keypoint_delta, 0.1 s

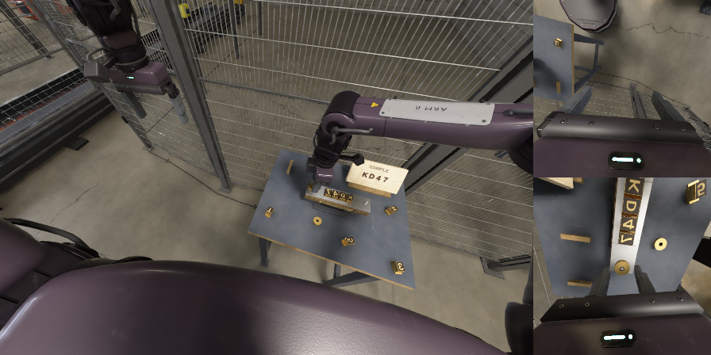R 167 515 333, 0 100 0, -10 0 -99, 44. L -270 287 394, 0 100 0, -98 0 19, 110. Base. Camera 623, 0 82 57, 100 0 0

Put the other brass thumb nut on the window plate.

R501492492492501499509501499 L500500500501500500501500500 B500500500
